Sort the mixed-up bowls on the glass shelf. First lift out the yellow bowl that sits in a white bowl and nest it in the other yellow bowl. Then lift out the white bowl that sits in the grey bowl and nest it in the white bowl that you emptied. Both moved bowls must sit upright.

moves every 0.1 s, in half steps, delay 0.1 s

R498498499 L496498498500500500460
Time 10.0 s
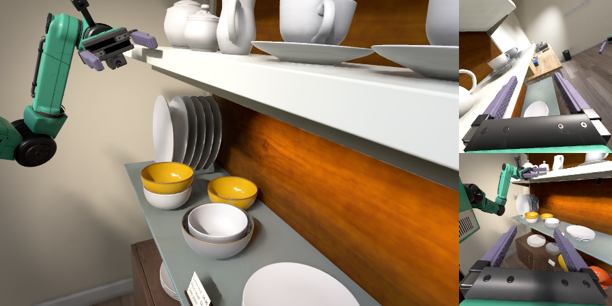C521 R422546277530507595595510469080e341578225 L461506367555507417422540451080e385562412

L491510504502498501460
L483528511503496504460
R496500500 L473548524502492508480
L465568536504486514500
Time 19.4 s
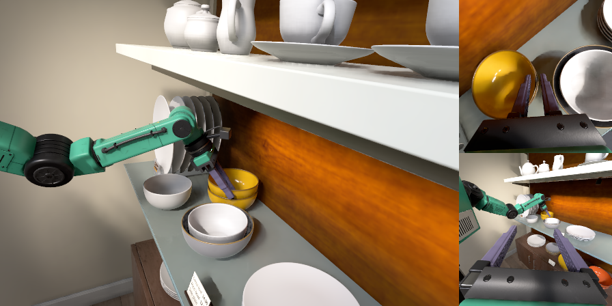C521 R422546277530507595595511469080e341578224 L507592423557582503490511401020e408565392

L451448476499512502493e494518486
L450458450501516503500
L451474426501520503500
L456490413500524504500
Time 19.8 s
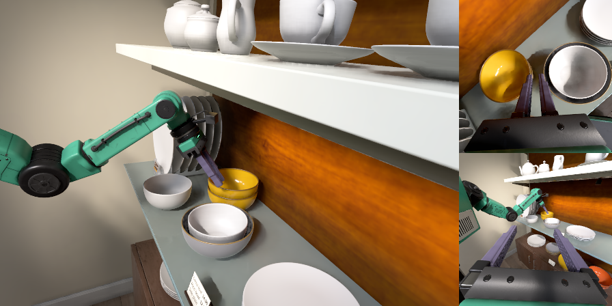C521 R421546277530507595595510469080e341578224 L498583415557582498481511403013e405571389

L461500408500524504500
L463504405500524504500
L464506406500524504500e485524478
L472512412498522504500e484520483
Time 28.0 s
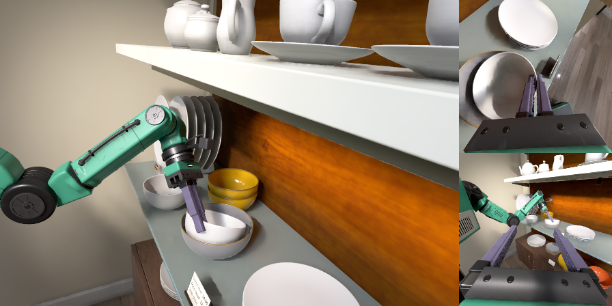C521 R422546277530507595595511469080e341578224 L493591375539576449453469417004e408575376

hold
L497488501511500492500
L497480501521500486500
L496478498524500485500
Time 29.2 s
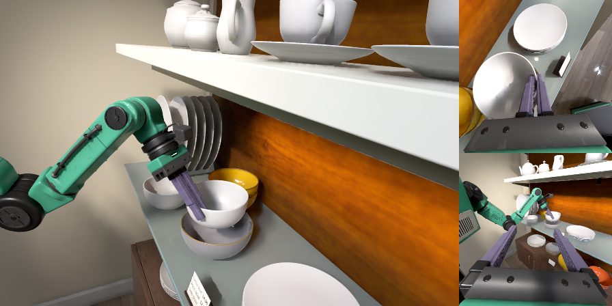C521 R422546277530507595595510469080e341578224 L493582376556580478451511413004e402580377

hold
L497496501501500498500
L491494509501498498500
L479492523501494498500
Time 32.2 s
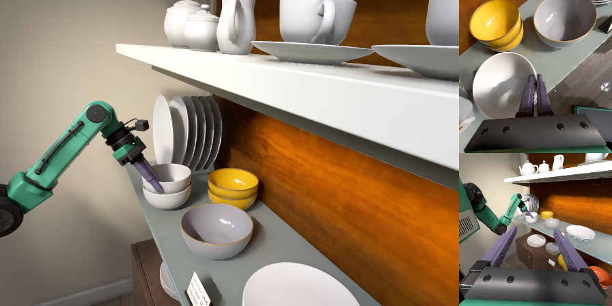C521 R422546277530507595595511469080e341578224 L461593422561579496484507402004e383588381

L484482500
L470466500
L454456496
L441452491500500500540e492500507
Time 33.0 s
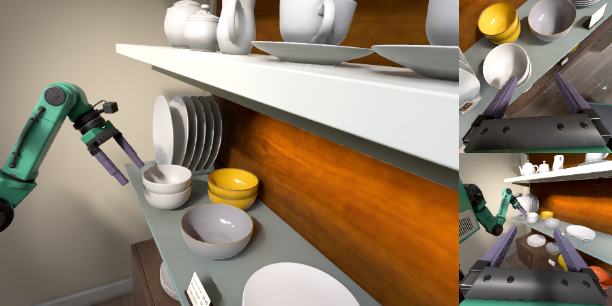C521 R421546277530507595595510469080e341578224 L442582417562578497484509402080e373590382

L479502489
hold
L500500500499500502500
hold
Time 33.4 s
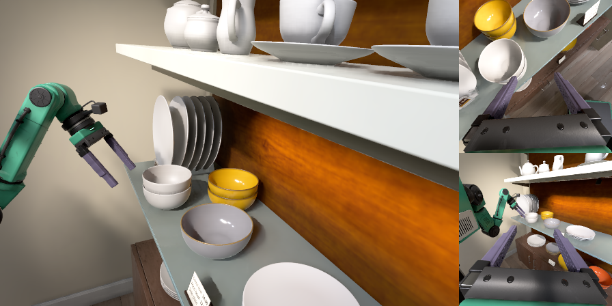C521 R422546277530507595595511469080e342578224 L439582416562578496483508402080e370591381

hold
hold
hold
L497500501
hold
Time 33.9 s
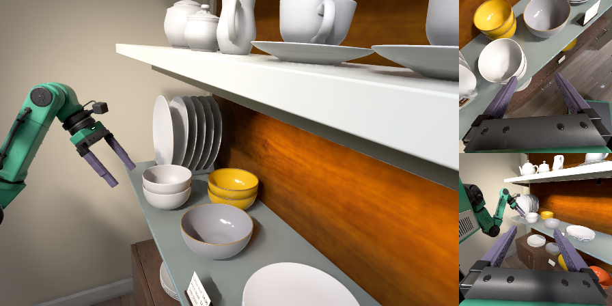C521 R421546277530507595595510469080e341578224 L439582416561579496484508402080e370591382

hold
L498500499
hold
hold
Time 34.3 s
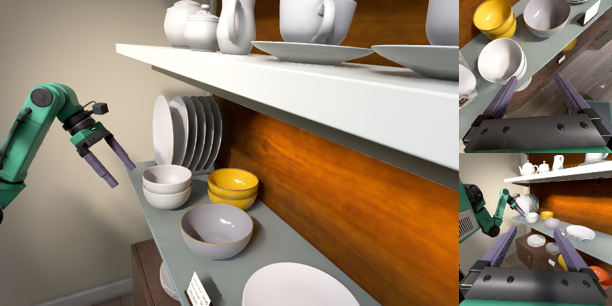C521 R422546277530507595595511469080e341578224 L439583416561579496483508402080e370591381

hold
hold
hold
hold
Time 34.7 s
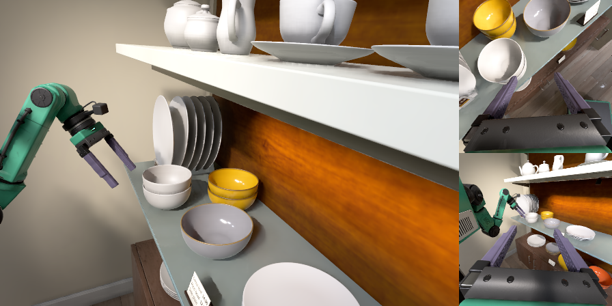C521 R422546277530507595595511469080e341578224 L439583416561579496483508402080e370591381

hold
hold
hold
hold
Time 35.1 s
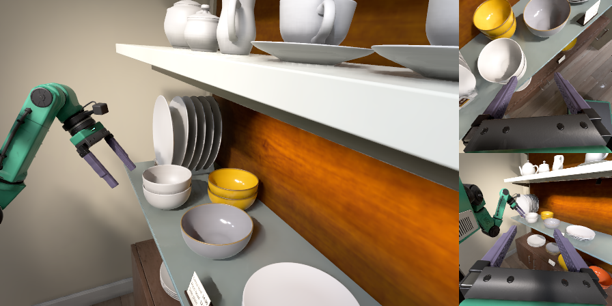C521 R422546277530507595595511469080e341578224 L439583416561579496483508402080e370591381

done
